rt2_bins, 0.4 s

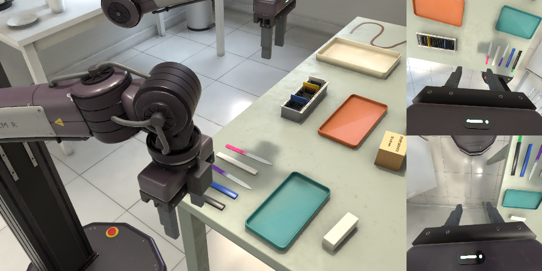R 506 -26 211, 0 -1 -100, -2 100 -1, 57. L 437 422 269, 0 0 -100, 0 -100 0, 57. Camera 744 -287 655, -45 62 -64, 83 55 -6

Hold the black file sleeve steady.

0 128 128 128 128 128 128 190 128 128 128 128 128 128 199
